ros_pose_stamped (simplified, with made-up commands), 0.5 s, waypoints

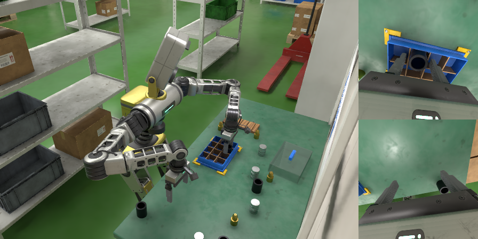R 341 -301 142, 0 0 -100, -3 -100 0, 110. L 382 152 54, 0 0 -100, -1 -100 0, 61. Base. Camera 758 -1018 1059, -41 71 -57, 86 51 1
right_pose: {position: {x: 0.3410, y: -0.3007, z: 0.1419}, orientation: {x: 1.000, y: -0.013, z: 0.002, w: 0.000}}
right_gripper: {position: 0.1100}
left_pose: {position: {x: 0.3821, y: 0.1522, z: 0.0542}, orientation: {x: -1.000, y: 0.003, z: -0.001, w: 0.001}}
left_gripper: {position: 0.0611}
base: {forward: 0.0000, left: 0.0000, turn_left: 0.000}

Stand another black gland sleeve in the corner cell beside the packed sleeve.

right_pose: {position: {x: 0.3410, y: -0.3007, z: 0.1420}, orientation: {x: 1.000, y: -0.013, z: 0.002, w: 0.000}}
left_pose: {position: {x: 0.4284, y: 0.1171, z: 0.1031}, orientation: {x: -1.000, y: 0.003, z: -0.015, w: -0.002}}
base: {forward: -0.0001, left: 0.0000, turn_left: 0.000}
